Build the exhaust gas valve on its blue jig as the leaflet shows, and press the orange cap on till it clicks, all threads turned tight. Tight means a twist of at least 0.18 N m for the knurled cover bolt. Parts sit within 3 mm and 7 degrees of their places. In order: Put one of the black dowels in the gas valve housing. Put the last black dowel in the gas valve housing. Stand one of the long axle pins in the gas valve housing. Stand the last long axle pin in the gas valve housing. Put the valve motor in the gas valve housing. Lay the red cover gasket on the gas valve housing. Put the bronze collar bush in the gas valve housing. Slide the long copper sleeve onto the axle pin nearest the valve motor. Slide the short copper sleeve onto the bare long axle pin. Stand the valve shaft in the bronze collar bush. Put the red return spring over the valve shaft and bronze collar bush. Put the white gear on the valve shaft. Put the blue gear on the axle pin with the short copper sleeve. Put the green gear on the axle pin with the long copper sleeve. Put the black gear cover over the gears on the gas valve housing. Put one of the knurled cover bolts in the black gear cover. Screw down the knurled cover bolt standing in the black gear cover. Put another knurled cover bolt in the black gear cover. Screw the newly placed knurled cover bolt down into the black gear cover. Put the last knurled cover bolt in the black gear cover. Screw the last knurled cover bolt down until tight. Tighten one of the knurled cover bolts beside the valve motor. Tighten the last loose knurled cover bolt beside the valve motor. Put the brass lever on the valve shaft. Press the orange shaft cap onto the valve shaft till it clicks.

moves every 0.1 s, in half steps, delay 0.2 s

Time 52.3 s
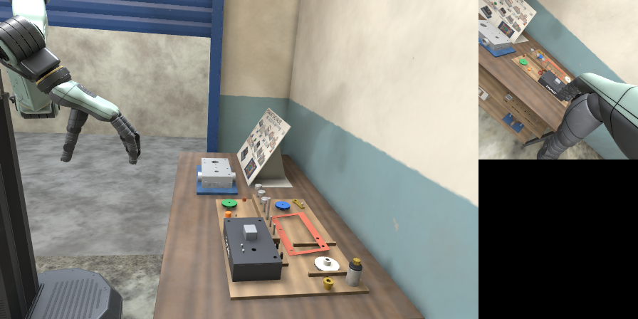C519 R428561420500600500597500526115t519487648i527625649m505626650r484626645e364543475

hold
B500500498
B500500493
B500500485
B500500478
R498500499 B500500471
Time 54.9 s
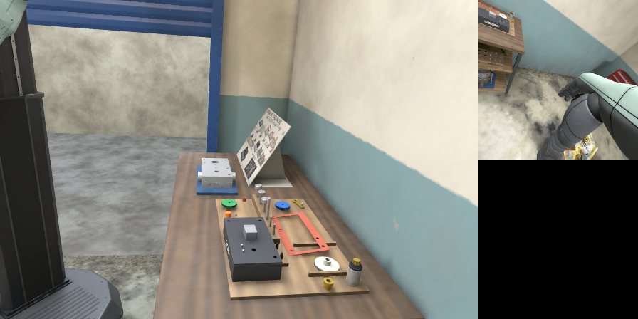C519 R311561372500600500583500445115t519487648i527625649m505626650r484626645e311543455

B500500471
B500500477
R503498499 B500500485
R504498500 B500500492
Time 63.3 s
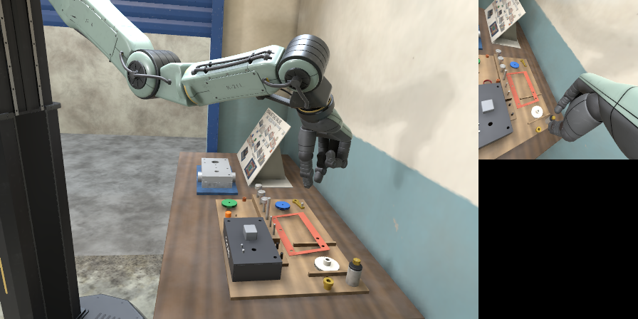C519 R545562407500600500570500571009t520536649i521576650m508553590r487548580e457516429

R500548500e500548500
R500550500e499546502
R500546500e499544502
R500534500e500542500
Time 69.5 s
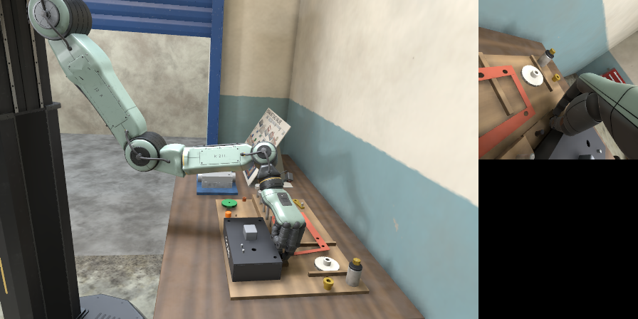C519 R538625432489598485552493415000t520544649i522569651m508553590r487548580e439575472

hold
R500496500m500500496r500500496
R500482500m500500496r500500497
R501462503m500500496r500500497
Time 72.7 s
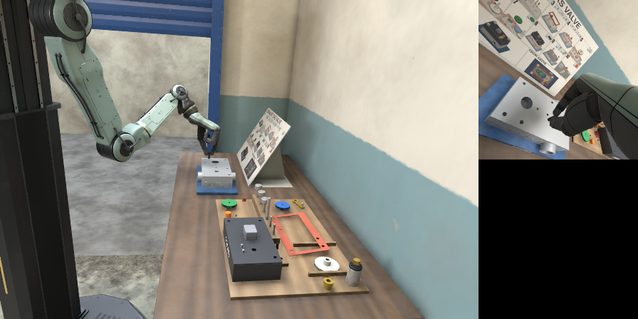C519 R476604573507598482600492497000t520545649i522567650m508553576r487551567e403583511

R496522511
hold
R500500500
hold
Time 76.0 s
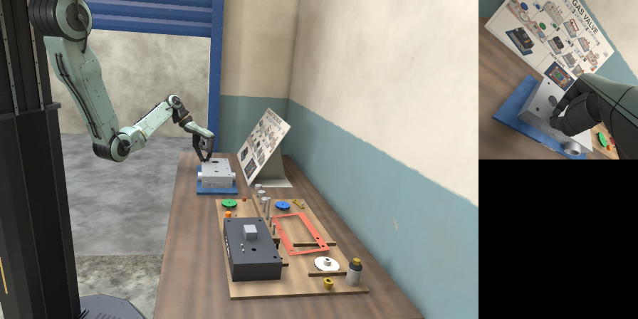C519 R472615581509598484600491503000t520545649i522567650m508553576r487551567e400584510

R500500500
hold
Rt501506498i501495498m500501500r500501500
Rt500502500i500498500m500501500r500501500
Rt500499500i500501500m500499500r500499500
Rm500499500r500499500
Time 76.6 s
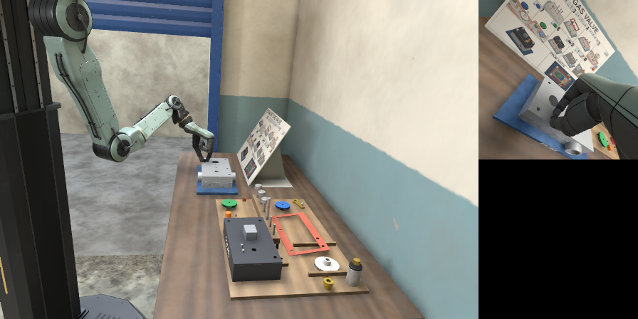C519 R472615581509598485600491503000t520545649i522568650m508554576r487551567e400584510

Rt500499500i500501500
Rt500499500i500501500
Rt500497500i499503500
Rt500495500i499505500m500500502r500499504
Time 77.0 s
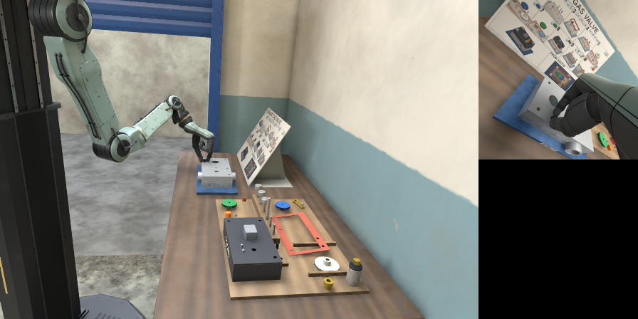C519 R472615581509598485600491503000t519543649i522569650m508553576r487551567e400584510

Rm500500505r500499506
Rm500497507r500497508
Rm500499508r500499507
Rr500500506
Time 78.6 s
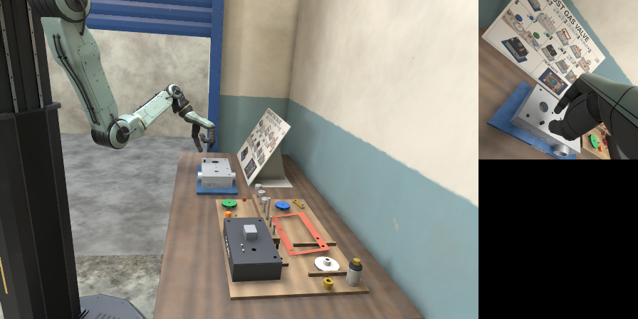C519 R472604581509598485600491503007t519537649i521575650m508552589r487548580e400573510

R521496482500508500500
R548494463500518500500
R572494444500528500500
R587494430500534500500
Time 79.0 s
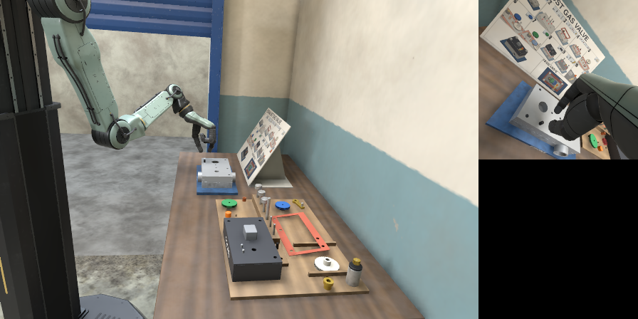C519 R473604580509598484600491501007t519537649i521575650m508552589r487548580e401573510

R591496418500536500500
R592494414500538500500
R586494411500540500500
R584494407498542499500
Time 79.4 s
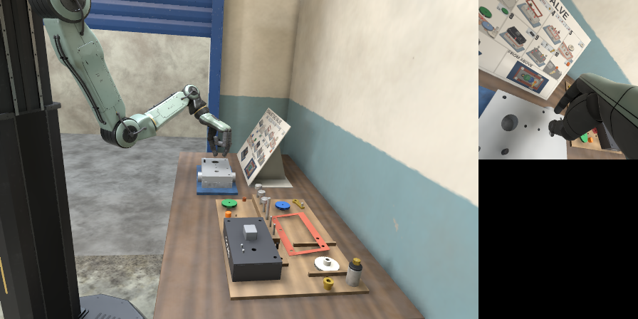C519 R491603565505598483597492477007t519537649i521575650m508552589r487548580e409571510

R579494404498542499500
R576492400498542499500
R572492396497542501500
R567494393497542501500
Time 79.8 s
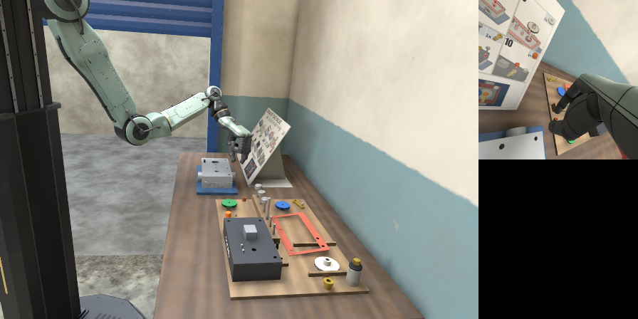C519 R509601545499599483585492449007t519537649i521575650m508552589r487548580e420568510

R561494390500544500500
R553492388500544500500
R546492384498544499500
R541494381498544499500
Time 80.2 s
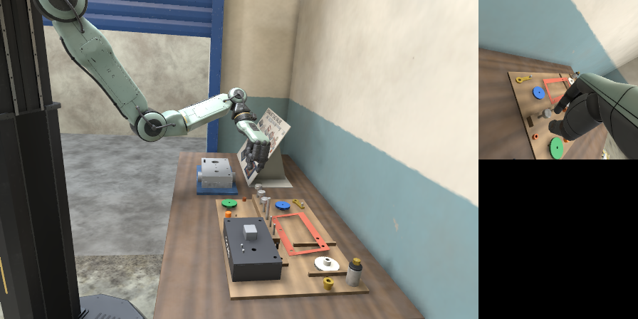C519 R523600521492598484564493424007t519537649i521575650m508552589r487548580e433563507

R535492380498544499500
R529492379499544502500
R523494377499544502500
R515494375500544500500
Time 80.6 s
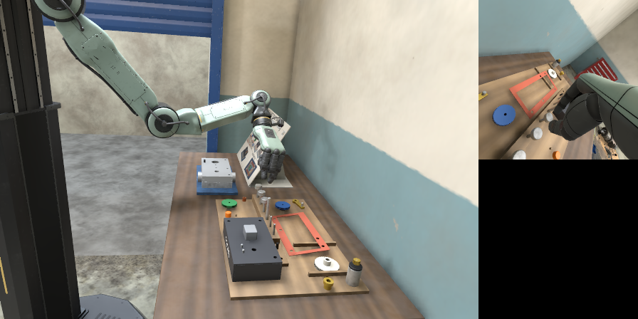C519 R532599495487598488535493407007t519537649i521575650m508552589r487548580e445557500

R507496376498544499500
R502498377498542499500
R496504383500538500500
R494512396499534502500
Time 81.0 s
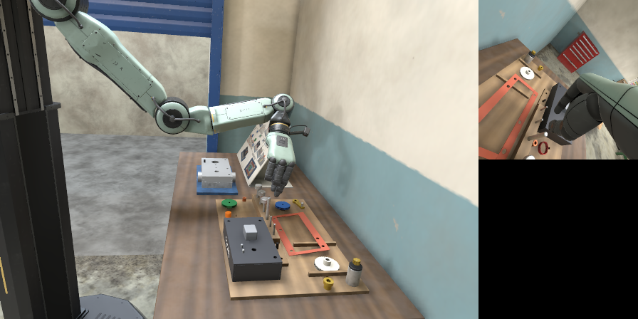C519 R535598468483598493502494400007t519537649i521575650m508552589r487548580e456550489

R494520428499524502500
R496524459498512499500
R497518485498504499500
hold
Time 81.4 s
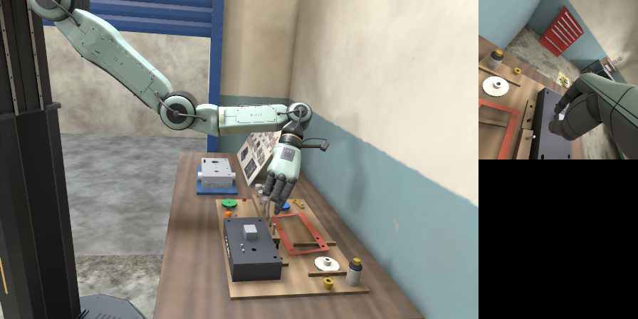C519 R534600446481598498477494403007t519537649i521575650m508552589r487548580e462544478

hold
R500500500500500500500
hold
hold
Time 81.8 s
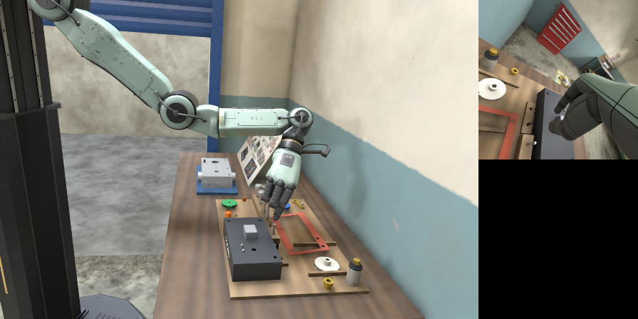C519 R534602444481598498475493403007t519537649i521575650m508552589r487548580e462544477

R500508500e500512500
R500526500e500528500
R500540500e500540500
R500544500e500544500
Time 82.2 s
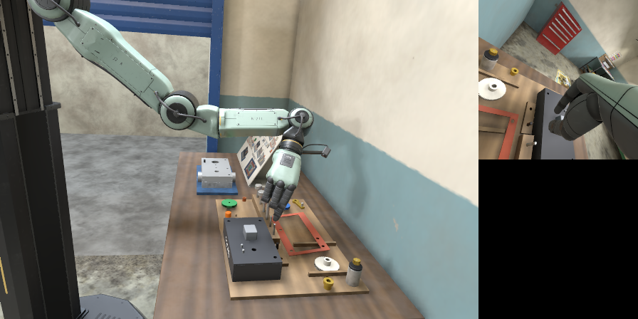C519 R534603444481598498475493403007t519537649i521575650m508552589r487548580e462545477

R500540500e500542500
R500526500e500530500
hold
hold
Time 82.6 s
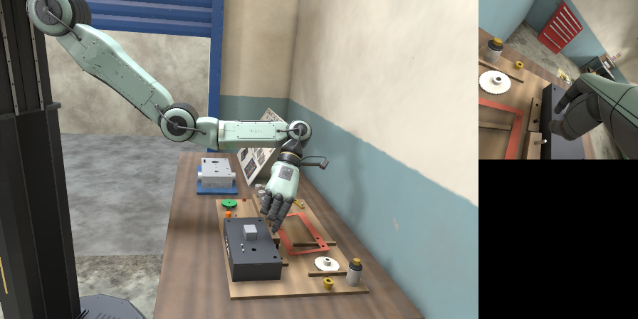C519 R534613444481598498475493403007t519537649i521575650m508552589r487548580e462554477

hold
hold
R511512497t500502500i500499500
R519524495t500503499i500497499
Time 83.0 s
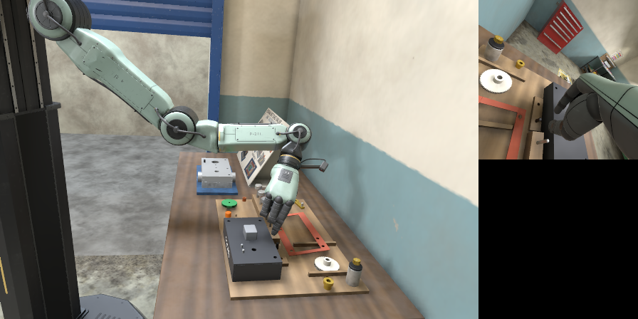C519 R534614444481598498475493403007t519537649i521575650m508552589r487548580e462555477

R514534496t501507498i501494498m500500498r500500498
R504538497t500501500i500499500m500500501r500500501
R500532500t500503500i500497500m500500499r500500499
R500520500t501505499i501495499m501500496r500500496
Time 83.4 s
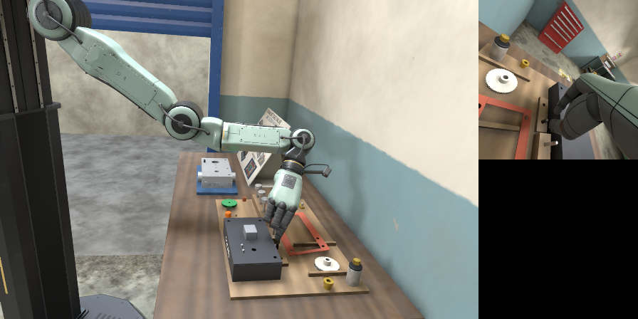C519 R537618443481598498475493403002t519541648i521571649m508552589r487548579e466551477

R502516501t500499500i500501500m500501501r500500501
R500516500r500500502
R500510500m500500503
Rt500498501
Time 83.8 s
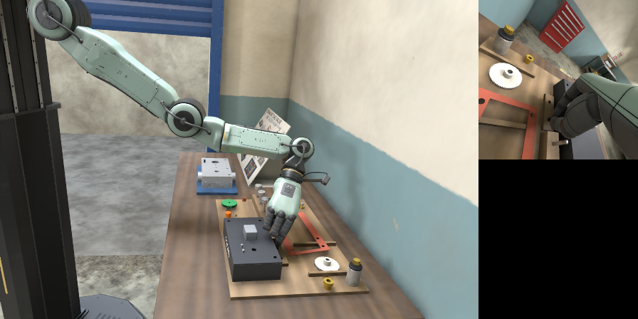C519 R537624443481598498475493403000t520545647i522568649m508552587r487548577e468548477

hold
hold
Rt500502500
Rt500506500i500497501
hold
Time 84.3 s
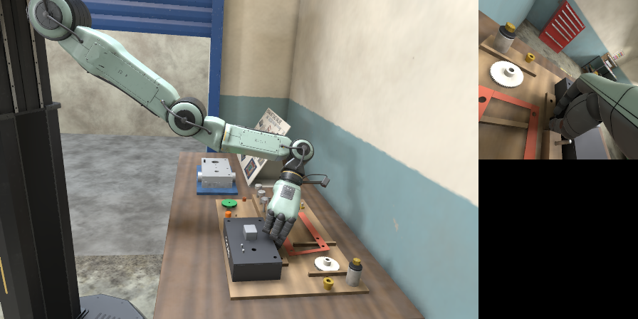C519 R537625443481598498475493403003t519540649i521572650m508552590r487548580e468548477

Rt500505500i500495500
Rt500500499i501495500
Rt500504498i501495498m500500499
Rt501508497i502492497m500500496r500500497
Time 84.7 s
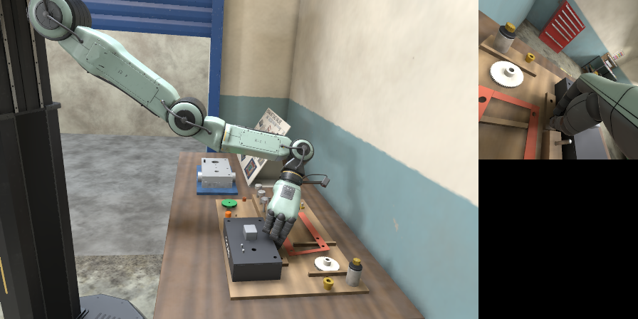C519 R537625443481598498475493403000t520545649i521569651m508552590r487548580e468548477

Rt501510497i501493497r500500496
R500498500t501509498m500500496
R500482500t501508498m500500496r500500497
R501462503m500500496r500500497
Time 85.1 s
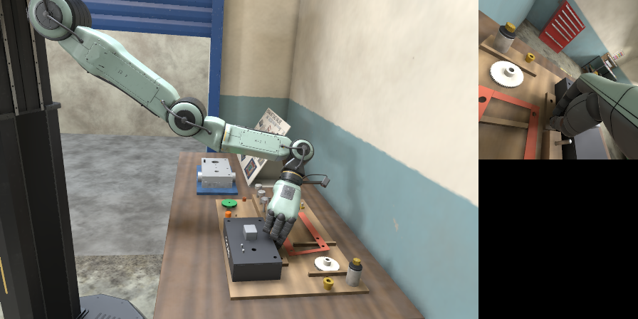C519 R537625443481598498475493403000t519545648i522568650m508552586r487549576e468548477

R504442514500496500500m500500496r500500497
R508428530500490500500m500500496r500501497
R516430562500480500500m500500496r500501497
R522442592500468500500
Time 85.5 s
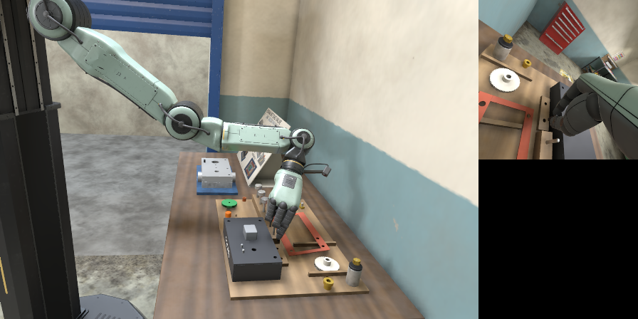C519 R537615445482598498477494403000t519546648i522568650m508553581r487549573e466551477

R523456611499462502500m500501497r500501497
R518470620499460502500
R511478623500458500500
R503484621500456500500r500502499
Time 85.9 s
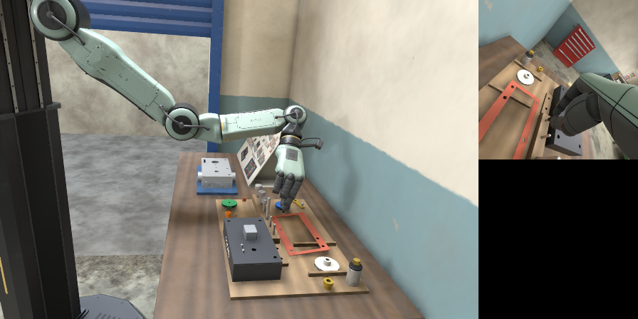C519 R542604465483598493501493400000t519546648i522568650m508553577r487550569e463554487

R494490622500454500500
R486494623500454500500
R477494623501456498500
R469496620501456498500
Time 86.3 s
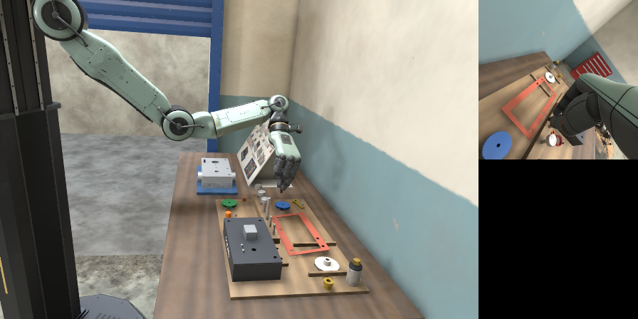C519 R542600492486598487534493406000t519546648i522568650m508554576r487552568e456558499

R459498615502456501500
R454498612502456501500
R446498609502456501500
R439498606500458500500
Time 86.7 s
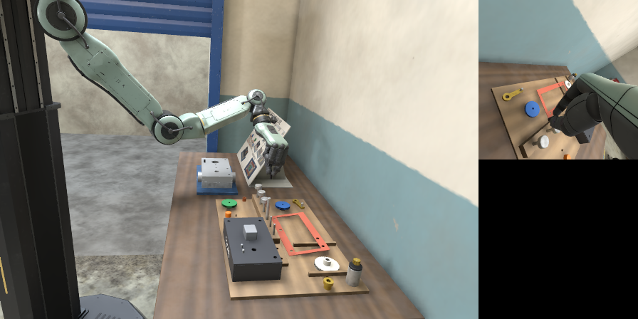C519 R535599518491598483564493423000t519546648i522568650m508554576r487552568e445565509

R430498601500458500500
R425498598502460501500
R421498593502460501500
R418498589502462501500
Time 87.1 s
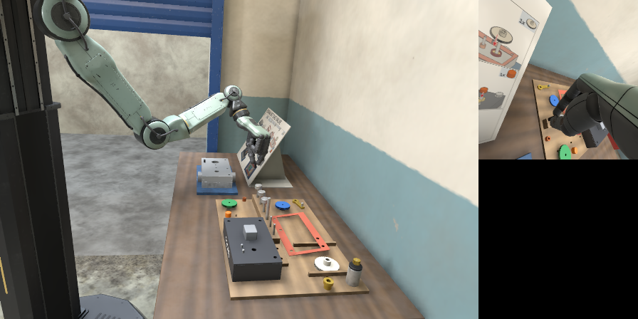C519 R522599541498598481585492448000t519546648i522568650m508554576r487552568e432571514

R418498580502464501500
R424498570502468501500
R441500552501478503500
R461500533501486503500
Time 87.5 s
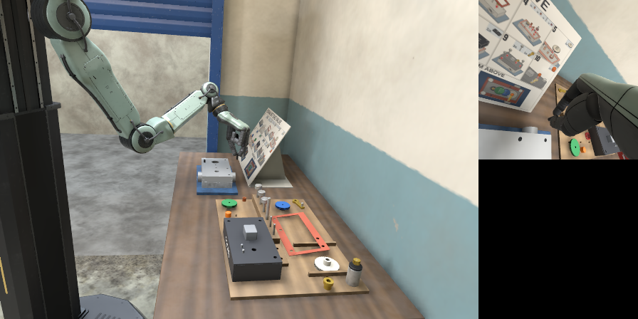C519 R504598560503598481596492474000t519546648i522568650m508554576r487552568e420577516

R481500514
R495500504502498501500
hold
R501500498
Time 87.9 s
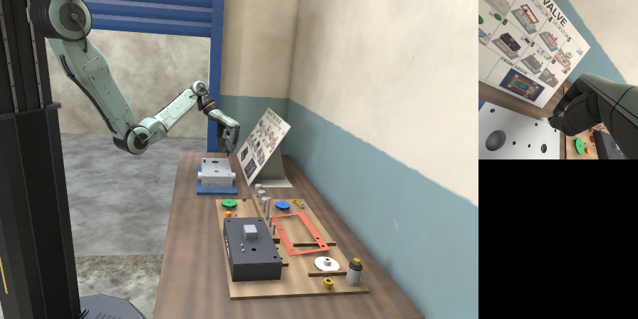C519 R497598567504598482598493483000t519546648i522568650m508554576r487552568e415578516

R500502500
R500510500e500510500
R500526500e500526500
R501540498e500538500
